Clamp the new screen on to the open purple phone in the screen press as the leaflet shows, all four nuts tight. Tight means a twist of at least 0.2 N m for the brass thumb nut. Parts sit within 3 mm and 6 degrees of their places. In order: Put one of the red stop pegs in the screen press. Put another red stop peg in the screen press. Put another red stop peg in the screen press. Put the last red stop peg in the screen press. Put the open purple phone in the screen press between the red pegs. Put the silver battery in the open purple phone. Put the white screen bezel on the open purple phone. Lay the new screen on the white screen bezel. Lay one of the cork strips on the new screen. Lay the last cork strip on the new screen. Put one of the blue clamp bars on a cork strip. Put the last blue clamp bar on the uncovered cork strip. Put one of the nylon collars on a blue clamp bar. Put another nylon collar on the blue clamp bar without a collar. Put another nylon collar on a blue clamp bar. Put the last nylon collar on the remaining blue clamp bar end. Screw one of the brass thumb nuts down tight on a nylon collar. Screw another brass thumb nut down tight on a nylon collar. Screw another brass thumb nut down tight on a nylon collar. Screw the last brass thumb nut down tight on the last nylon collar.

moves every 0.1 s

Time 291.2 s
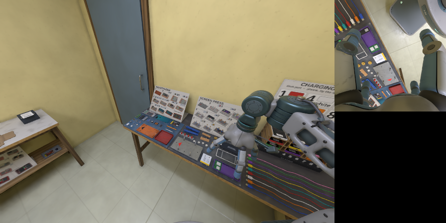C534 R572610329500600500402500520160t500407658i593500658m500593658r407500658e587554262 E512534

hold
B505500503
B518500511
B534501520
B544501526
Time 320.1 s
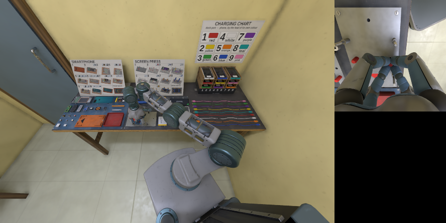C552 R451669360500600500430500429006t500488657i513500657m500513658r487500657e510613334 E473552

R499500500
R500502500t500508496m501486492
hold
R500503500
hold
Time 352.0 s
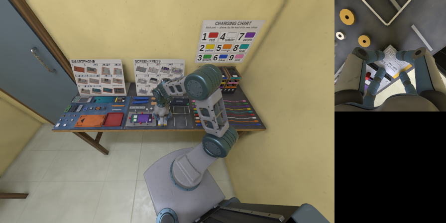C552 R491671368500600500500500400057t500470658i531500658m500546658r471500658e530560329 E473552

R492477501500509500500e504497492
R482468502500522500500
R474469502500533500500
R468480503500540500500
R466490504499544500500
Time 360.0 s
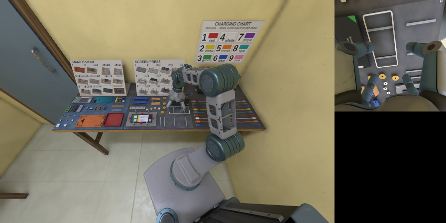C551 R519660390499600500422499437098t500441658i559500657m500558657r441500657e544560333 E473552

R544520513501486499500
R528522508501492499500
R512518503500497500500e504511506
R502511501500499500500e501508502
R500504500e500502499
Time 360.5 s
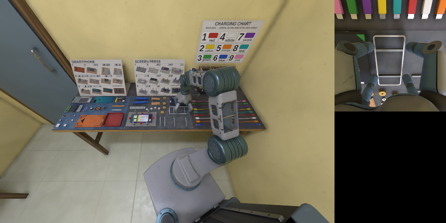C552 R529669393500600500430499429098t500441658i559500657m500558657r441500657e548564336 E473552

hold
hold
R500503501
R500508502
R501511502
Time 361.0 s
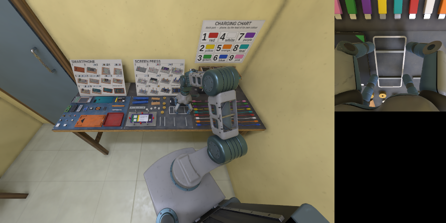C552 R530671393500600500430500429098t500441658i559500657m500558657r441500657e548564337 E473552

R500510500
R500506499
hold
R500500500
hold
Rt500505500i495500500m500495500r505500500
hold
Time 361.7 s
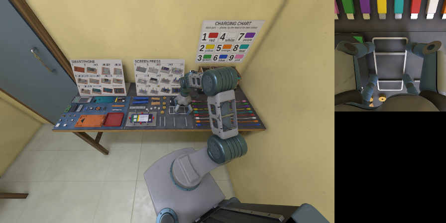C552 R530673393500600500430500429094t500443658i557500657m500557657r443500657e548565338 E473552

Rt500505500i495500500m500495500r505500500
Rt500505500i499500500m500501500r505500500
Rt500502500i497500500m500497500r503500500
Rt500505499i492500499m500491499r508500499
Rt500508498i486500498m500486498r513500498
Rt500509498i485500498m500485498r514500498
Rt500509499
hold
R500498500
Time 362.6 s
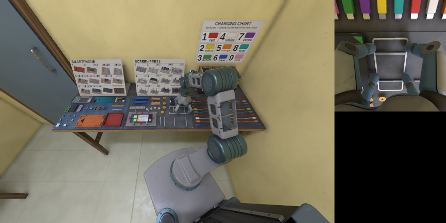C552 R530673393500600500430500429092t500445657i556500657m500556657r445500657e548565338 E473552

R500491500
R497482500
R486469496
R471462492
R455469486
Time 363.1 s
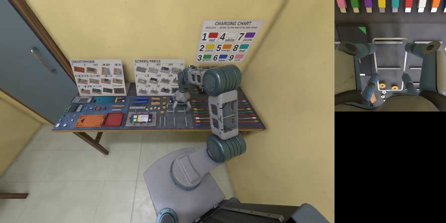C551 R524661392500600500430500429092t500445657i556500657m500556657r445500657e547560333 E473552

R443482483
R436492482
R435498481
R436500481e470505502
R436500481e469509503
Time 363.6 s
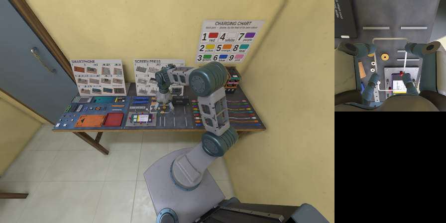C552 R495656383500600500430500429092t500445657i556500657m500556657r445500657e533559332 E473552

R436501480
R436504481
R441513483
R451520485
R470523491
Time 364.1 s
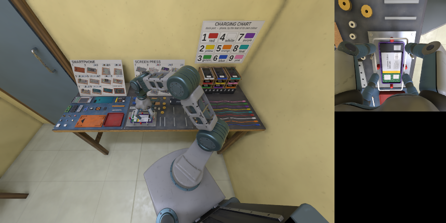C552 R460661372500600500430500429092t500445657i556500657m500556657r445500657e513565336 E473552

R488521497
R498512500
R500504500
hold
hold
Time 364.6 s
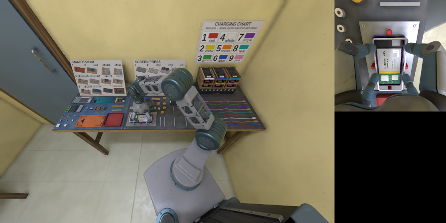C551 R457667371500600500430500429092t500445657i556500657m500556657r445500657e510568337 E473552

hold
R501501501
R502502502
R502503502
R501504500
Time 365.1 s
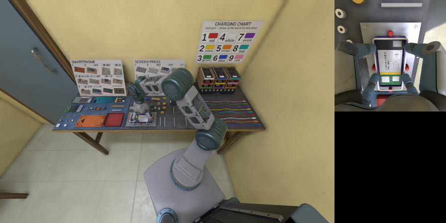C552 R457668372499600500430499429092t500445657i556500657m500556657r445500657e510568337 E473552

R500505500
R500505500
R500505500
R500505500
R500503500
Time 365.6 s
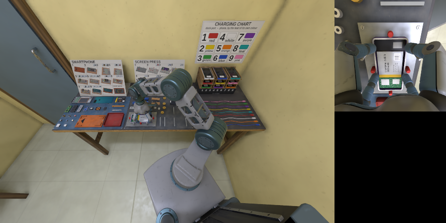C551 R457671372500600500430500429092t500445657i556500657m500556657r445500657e509569338 E473552

R500500500
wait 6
Rt500508499i487500498m500487498r511500498
Rt500503500i494500500m500494500r505500500
Rt500498500i501500500m500501500r498500500
Rt500496500i503500500m500502500r496500500
Rt500496500m500503500r495500500
Rm500502500
Ri501500500r498500500
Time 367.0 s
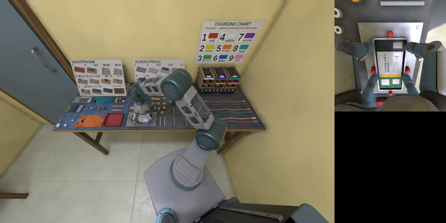C552 R457671372500600500430500429097t500442657i558500657m500558658r442500657e509569338 E473552

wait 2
R500499500
R500493500
R500485500
R500479500
R500477500
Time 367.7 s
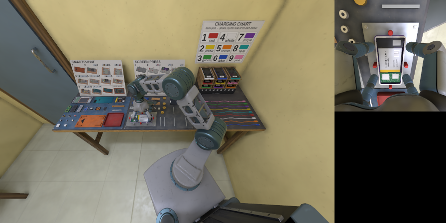C552 R457664372499600500430499429098t500441657i559500657m500559658r441500657e511567337 E473552

R500483500
R500492500
R500498500500500499500
R500500500
Rt500499500i501500500m500501500r499500500
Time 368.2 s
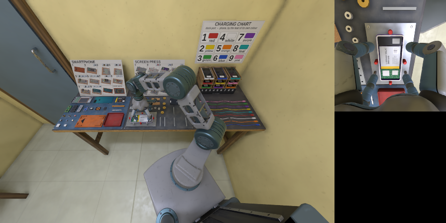C552 R457660372500600500430500429098t500441657i559500657m500559658r441500657e512565336 E473552

R504500503t500498500i502500500m500502500r498500500
R510500507
R522500515
R535500524m500501500
R543500530500501500500
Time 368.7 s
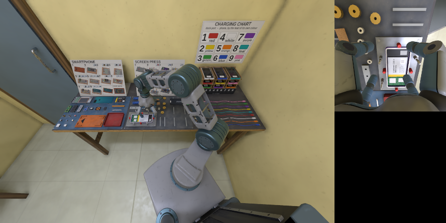C552 R468661380500600500430500429102t500439657i560500657m500560658r439500657e516564337 E473552

R547500533
R548500534500501500500e525502508
R549500534e525505508
R549500533
R548500534
